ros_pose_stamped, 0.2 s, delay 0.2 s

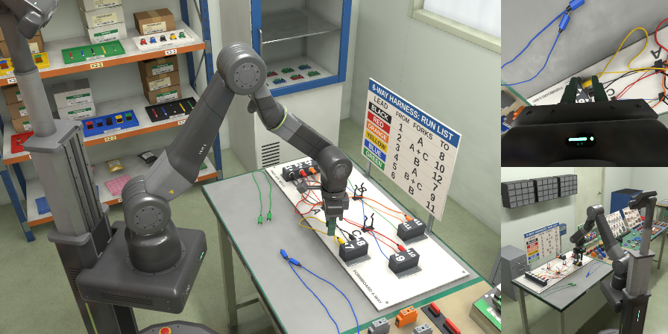R 535 186 110, 0 0 -100, -19 98 0, 28. Base. Camera 559 -887 1054, -19 80 -56, 98 21 -4
pose: {position: {x: 0.5347, y: 0.1860, z: 0.1096}, orientation: {x: -0.096, y: 0.995, z: 0.000, w: 0.001}}
gripper: {position: 0.0280}
base: {forward: 0.0000, left: 0.0000, turn_left: 0.000}

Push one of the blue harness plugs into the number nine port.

pose: {position: {x: 0.5140, y: 0.1738, z: 0.1071}, orientation: {x: -0.437, y: 0.899, z: 0.000, w: 0.000}}
gripper: {position: 0.0289}
base: {forward: 0.0001, left: -0.0001, turn_left: 0.000}
